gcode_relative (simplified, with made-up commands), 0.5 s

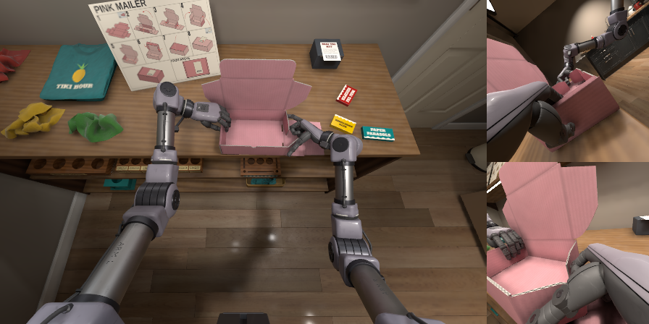R 575 -169 884, -2 74 -67, 97 17 16, 96, tips 47 -33 109, 22 42 64, 5 137 116, -11 37 58, -27 36 55. L 599 82 899, -2 -41 -91, 3 91 -41, 7, tips 15 -40 121, 22 -61 124, 5 -62 123, -12 -63 121, -32 -66 109. Base. Head 0 69. Camera 216 0 1526, 36 0 -93, 0 -100 0

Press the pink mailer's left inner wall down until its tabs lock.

T1 M100 (thumb) -0.1 1.6 1.0
T1 M100 (middle) 0.0 5.6 -5.5
T2 G91 G1 X-0.1 Y0.6 Z-0.2 A0.0 B0.0 C0.0 S0.4
T2 M100 (index) 0.8 -1.9 1.5
T2 M100 (little) -0.1 -1.3 0.8
